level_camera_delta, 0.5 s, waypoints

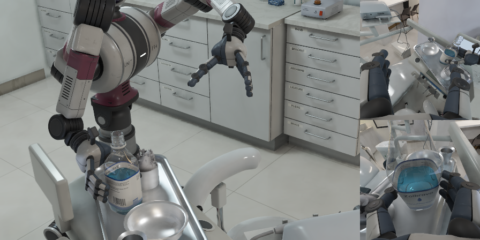R -196 739 1137, 65 38 -66, -71 0 -70, 86, tips 0 -53 145, 23 51 147, 0 51 147, -23 51 147. L 73 542 1272, -28 45 -85, -95 0 32, 126, tips 0 76 145, 23 -74 147, 0 -74 147, -23 -74 147. Camera 814, -3 45 89, 100 6 0

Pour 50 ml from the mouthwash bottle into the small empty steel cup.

R503498502500490500490t500505500i500495500m500494500r500495500 L500500500
